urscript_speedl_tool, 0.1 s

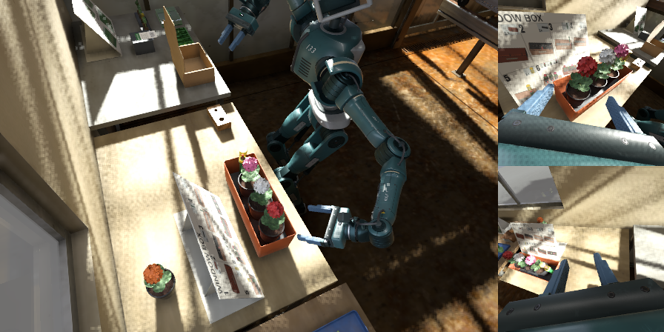R -52 585 988, -56 55 -62, -74 0 67, 46. L 218 810 395, -80 48 36, 41 0 91, 98. Base. Camera 1045, 4 80 60, 100 -5 0

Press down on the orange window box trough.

halt
